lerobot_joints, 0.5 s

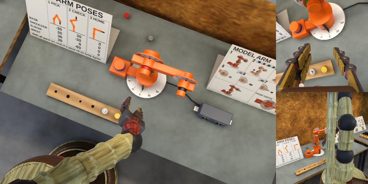R joints 37 4 34 108 60 29 -72, 527 -228 213, 48 17 -86, -22 -93 -31, 53. Torso joints 269. Base. Camera 403 -298 1417, 16 6 -99, 36 -93 0
{"j1.pos": 37.2, "j2.pos": 3.9, "j3.pos": 34.3, "j4.pos": 107.8, "j5.pos": 60.2, "j6.pos": 29.3, "j7.pos": -72.1, "grip.pos": 40, "t1.pos": 269.2, "forward.pos": 0.0, "left.pos": 0.0, "turn_left.pos": 0.0}

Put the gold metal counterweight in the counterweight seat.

{"j1.pos": 28.6, "j2.pos": 14.6, "j3.pos": 24.0, "j4.pos": 111.1, "j5.pos": 21.9, "j6.pos": 26.4, "j7.pos": -38.7, "grip.pos": 40, "t1.pos": 269.2, "forward.pos": 0.1, "left.pos": 0.0, "turn_left.pos": 0.0}
